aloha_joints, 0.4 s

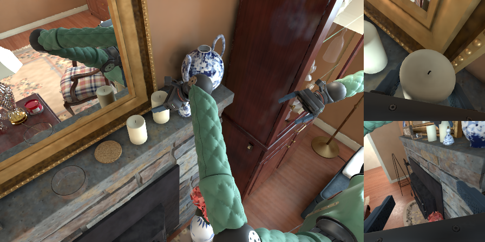R joints 147 57 -108 137 -74 14 25, 494 -12 1413, 36 91 -21, 93 -36 4, 110. L joints -25 137 46 94 -94 77 71, 831 412 1473, 65 41 -64, 54 -84 0, 68. Torso joints 616. Camera 237 808 2219, 48 -42 -77, -65 -76 1
[-0.429, 2.397, 0.801, 1.642, -1.645, 1.339, 1.239, 0.61, 2.569, 0.993, -1.887, 2.391, -1.299, 0.247, 0.437, 1.00, 0.616]

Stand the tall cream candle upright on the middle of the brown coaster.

[-0.422, 2.409, 0.805, 1.613, -1.624, 1.347, 1.214, 0.52, 2.569, 0.994, -1.887, 2.391, -1.299, 0.247, 0.437, 1.00, 0.616]
